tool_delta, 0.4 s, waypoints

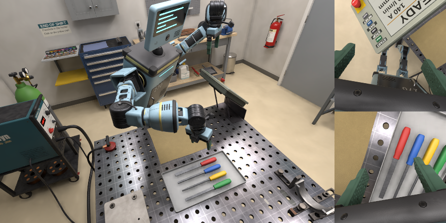R 114 645 533, 16 98 12, 80 -5 -60, 75. L 244 357 1007, 0 100 0, -54 0 -84, 110. Base. Camera 807, -5 63 78, 100 8 0

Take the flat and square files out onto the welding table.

R479528577492504553500 L500500500
